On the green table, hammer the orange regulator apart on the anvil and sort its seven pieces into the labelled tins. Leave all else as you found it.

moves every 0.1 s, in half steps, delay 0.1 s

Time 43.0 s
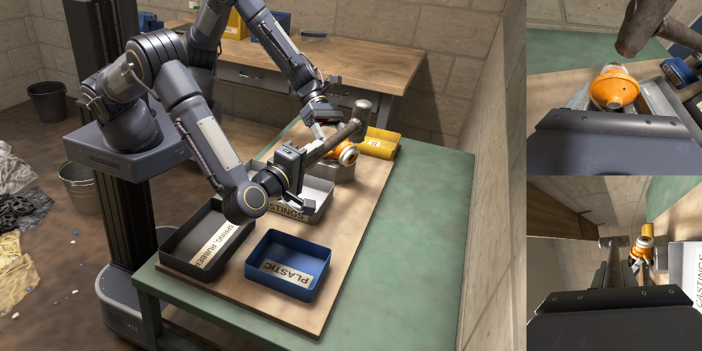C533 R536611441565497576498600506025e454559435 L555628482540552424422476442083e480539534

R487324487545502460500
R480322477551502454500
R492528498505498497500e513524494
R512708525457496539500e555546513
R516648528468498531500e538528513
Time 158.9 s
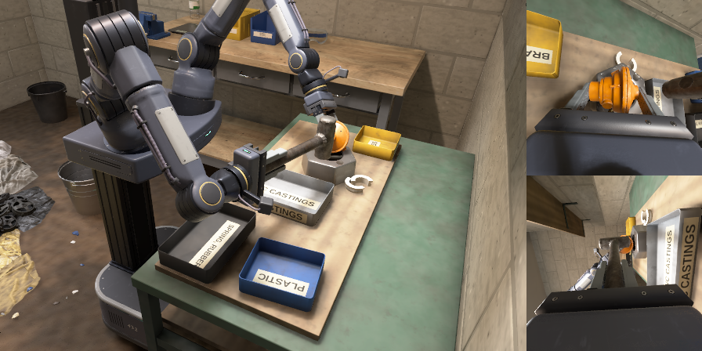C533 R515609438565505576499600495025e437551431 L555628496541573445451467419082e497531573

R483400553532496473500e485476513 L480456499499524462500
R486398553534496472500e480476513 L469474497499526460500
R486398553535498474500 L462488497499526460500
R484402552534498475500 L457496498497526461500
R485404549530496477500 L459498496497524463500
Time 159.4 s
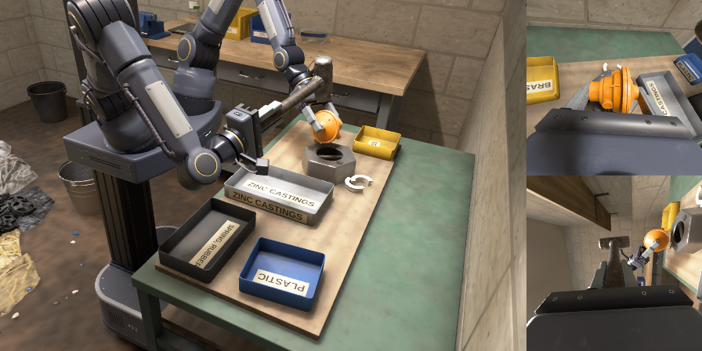C533 R512587451563479575514598516025e431542436 L549621495549557434427486433082e491527576

R488416542524496479500 L469506497498518472500
R490436531520498484500 L481512501500510483500
R494460519517500486500 L490520500499506491500
R495478511 L494522502
R498488504 L499516503500500500500
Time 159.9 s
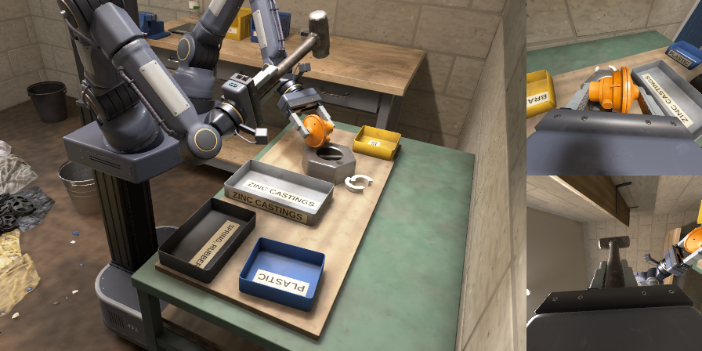C533 R510572458559465572522594527025e425536440 L543624495551547428418500443082e492529571

hold
R497490502512500489500
hold
hold
R499490503
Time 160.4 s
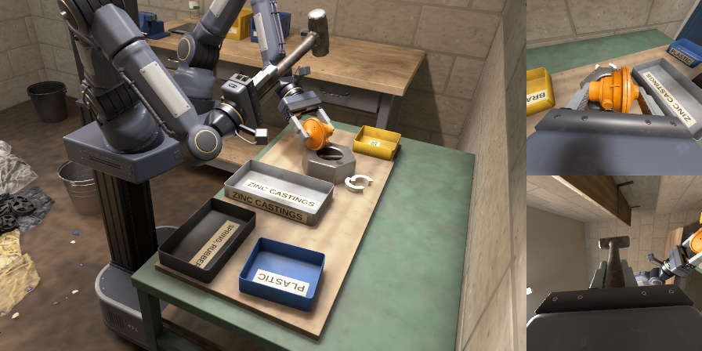C533 R510572458559464572523593528025e426537440 L543626495551548428418500442082e494530570

L497498502
R498488504510500490500
R498490504
hold
hold
hold
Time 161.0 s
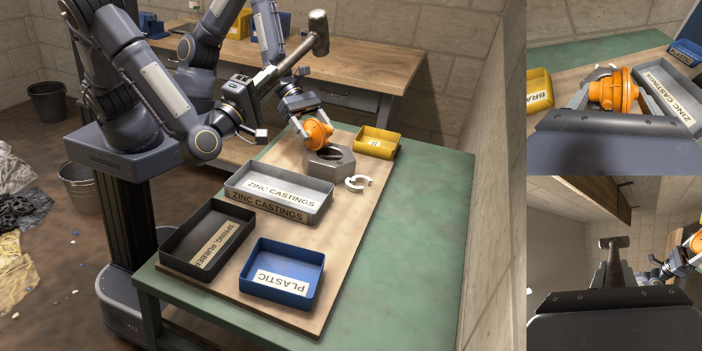C533 R510572458559464572523593528025e426537440 L543626495551548428418500442082e494530570

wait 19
R492490513
R491514523503500493500
R508640526472500519500
R526746521445498544500
R521644513472500526500
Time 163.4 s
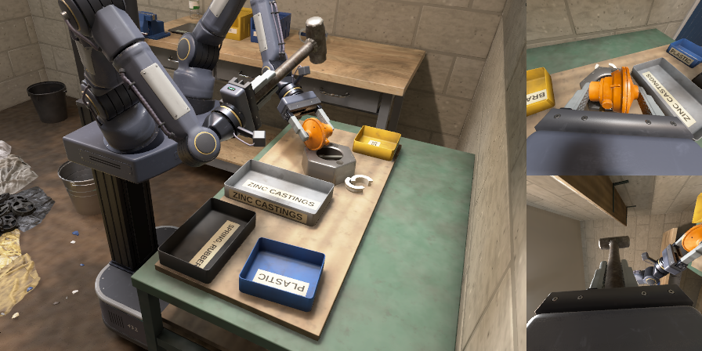C533 R509582462560473575519596520025e428538439 L543626495551547428418500442082e494530570

R501426512526500478500
R480324499545502462500e452454525
R469318494549500455500e459464518
R495524496505498497500e515508490
R524708503457498539500e559538477
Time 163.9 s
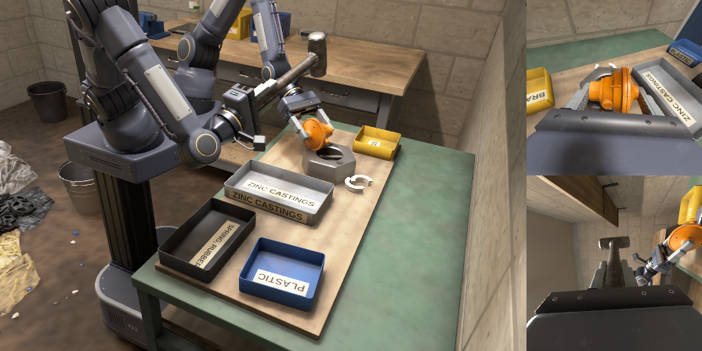C533 R509578462561469573521595522025e427537441 L543626495551547428418500442082e494530570

R524648508470500530500e537520490
R501434512521500478500e485486503
R479326502545500462500e448460516
R471324496551498454500e457476505
R496526493505496497500e510514483
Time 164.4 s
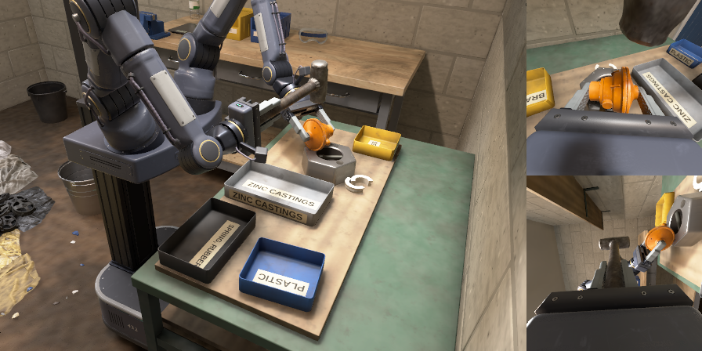C533 R511587463563481575513598514025e429537441 L543626495551547428418500442082e494530570

R524708503455498538500e557538478
R523652509467500530500e538520489
R501436512520500479500e483484504
R479328502545500462500e450462515
R472322495551498454500e456474506
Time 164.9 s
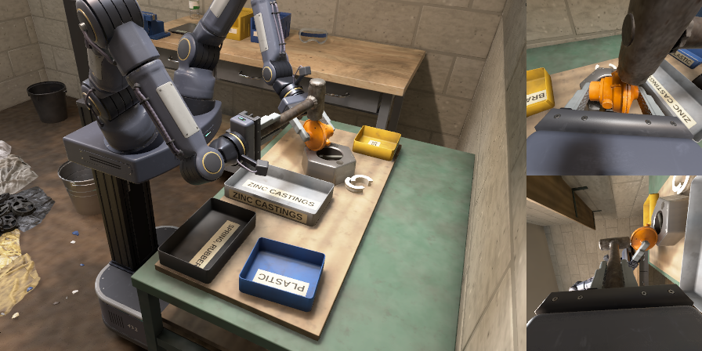C533 R512598462564493577505600505025e432540439 L544626494551547428418500442082e494530570

R497524495505498497500e512512485
R524708503457498539500e557536478
R523646509469500529500e537518490
R501432512521500478500e485486503
R479324502545502462500e446460517
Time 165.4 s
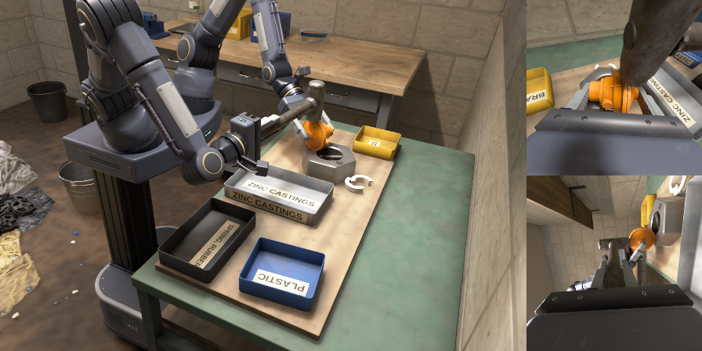C533 R512603462563494578504600504024e435542437 L543626495550547428418499442082e494530570

R467298494557498449500e451470509
R473374489541496465500e474486501
R490452492e490492500
Re494498499
hold
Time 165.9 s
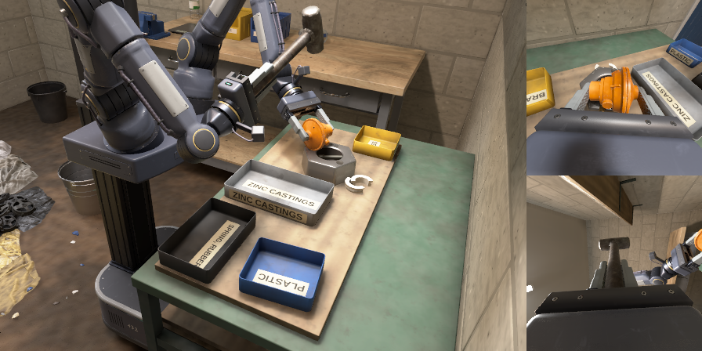C533 R508572461559463572524593528025e425536441 L543626495551547428418500442082e494530570

R499488506
hold
R499490503510500490500
hold
hold
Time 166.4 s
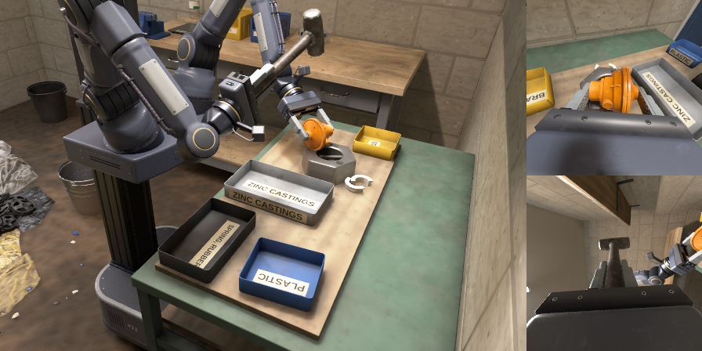C533 R508572461559464572524593527025e425536441 L543626495551547428418500442082e494530570

hold
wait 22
R517640510472502524500
R529754514445504547500
R524662510468504531500
R504432507523502480500
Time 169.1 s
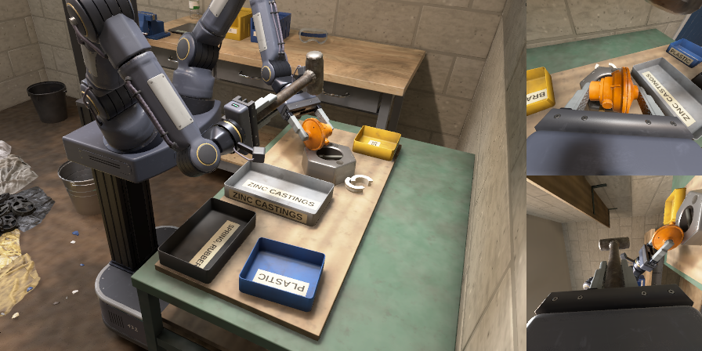C533 R511599462564493577505600505025e432540438 L543626495551547428418500442082e494530570

R485326496545502462500
R474326491549500455500
R493526497503498498500
R518702509455500540500
R517648515467500530500
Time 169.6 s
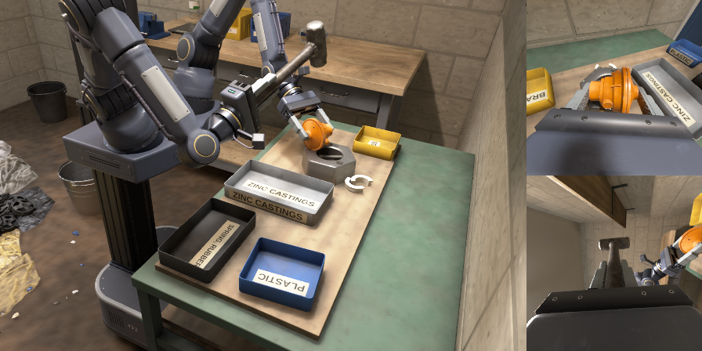C533 R510581461562471573521596521025e428538439 L543626495551547428418500442081e494530570

R502438511518500480500
R485328496545502462500e457460522
R476322490550500456500e464468518
R494528499503498498500e515510490
R518704509455498538500e554532480
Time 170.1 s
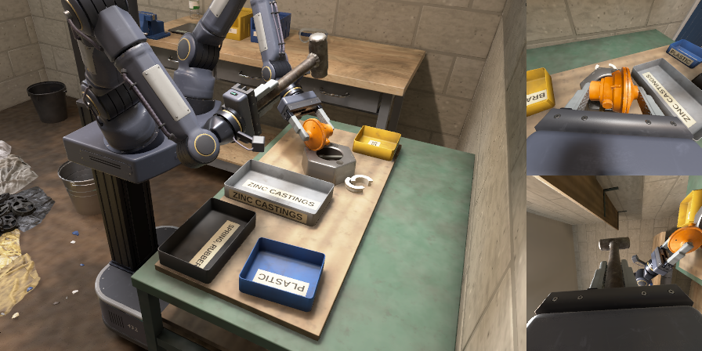C533 R510579461562470572521595522025e427537440 L543626495551547428418500442081e494530570

R518648512469500529500e535518488
R501434509521498478500e487488502
R485328496546500461500e453466513
R477328491549498455500e460478505
R495526496503498498500e510510486
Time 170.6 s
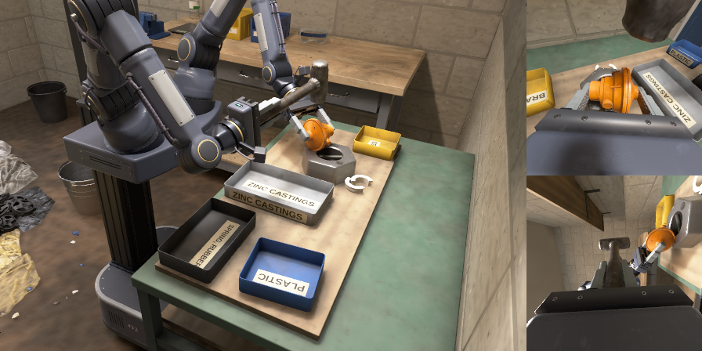C533 R512587462565481574513598513025e428537440 L543626495551547428418500442081e494530570

R516704509457498536500e553534478
R517644515470500527500e534518489
R502432511521500478500e487488502
R487324499545500462500e452462515
R477324491551498454500e460476505
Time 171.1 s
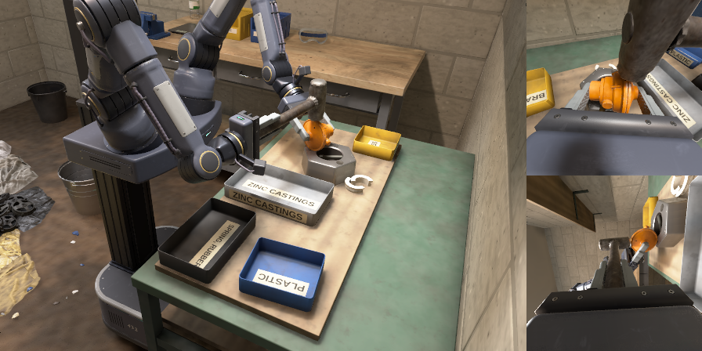C533 R512598462566493575505600505025e431539439 L543626494551547428418499442081e494530570

R495530496503498498500e513514484
R517706508455500538500e553534481
R516646513469498529500e535518491
R502436511521498478500e488490501
R486328497546500461500e453468510
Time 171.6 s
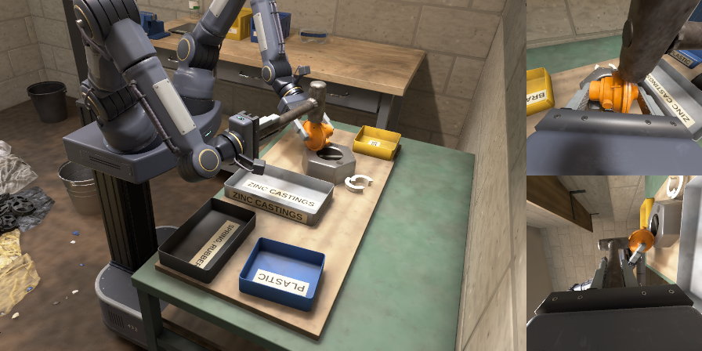C533 R512603462565495576504600503024e433541438 L543626495550547428418499442081e494530571

R476328490549500455500e461478503
R494528495503498498500e512512485
R516704509455498538500e554534480
R518652516469498529500e537520490
R502432511520498479500e486486505
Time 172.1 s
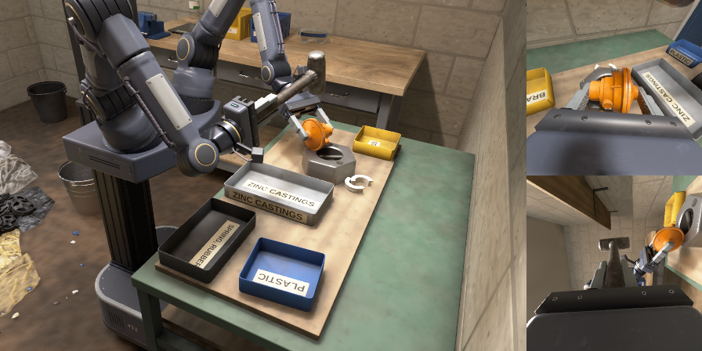C533 R511599461565493575505600505025e432540438 L543626495551547428418500442081e494530570

R488324496545500462500e452462515
R475300488557498449500e454472507
R480378485541498465500e474490498
R493450493e488492501
Re496498501
